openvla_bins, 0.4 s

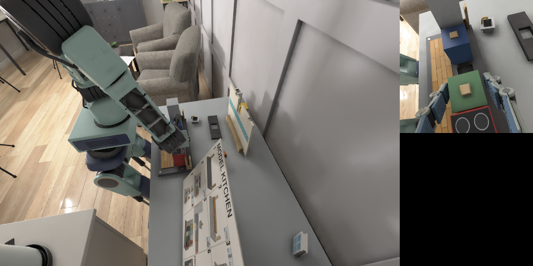R -98 38 806, -5 7 100, 99 -15 6, 66. Base. Camera 698, -5 -68 -73

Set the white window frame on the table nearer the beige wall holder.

129 115 100 128 130 130 122 128 128 128
